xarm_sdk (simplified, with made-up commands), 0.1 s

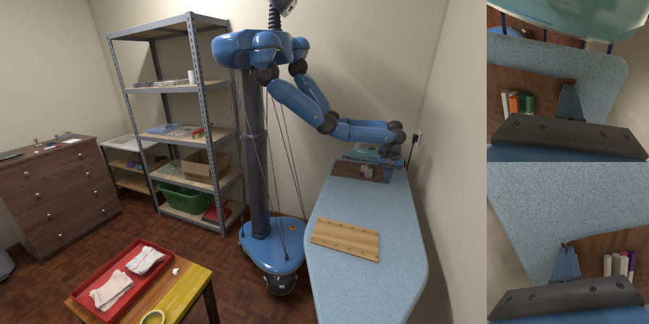R 615 3 893, -1 0 -100, -100 -2 1, 2. L 608 167 893, -1 0 -100, 100 2 -1, 0. Base. Camera 534 -1164 1476, -50 76 -41, 85 52 -8
right.set_servo_cartesian([614.9, 2.9, 892.5, 179.4, -0.1, -88.7])
right.set_gripper_position(16)
left.set_servo_cartesian([607.9, 166.9, 892.5, -179.3, -0.2, 91.4])
left.set_gripper_position(0)
base.move(0.0, 0.0, 0.0)

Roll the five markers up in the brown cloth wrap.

right.set_servo_cartesian([610.3, 2.8, 888.2, 178.7, -0.2, -88.7])
right.set_gripper_position(36)
left.set_servo_cartesian([603.9, 167.6, 888.1, -178.7, -0.2, 91.4])
left.set_gripper_position(36)
base.move(-0.2, 0.0, 0.0)
